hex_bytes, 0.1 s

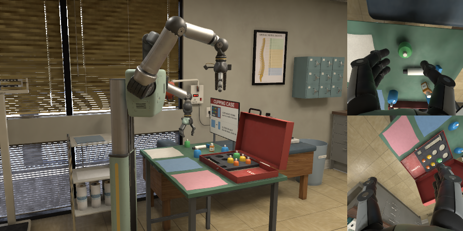R 260 98 1609, 0 100 0, 17 0 98, 126, tips 0 -75 145, 23 74 147, 0 74 147, -23 74 147. L 113 521 2324, 0 100 1, 93 0 37, 69, tips 0 44 145, 23 -42 147, 0 -42 147, -23 -42 147. Base. Camera 631, 0 15 99, 100 0 0

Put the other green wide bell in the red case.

80080080080080080000080080080080080080080080080080080080080180081B800800800724800800800800800800800800800800800800800800800
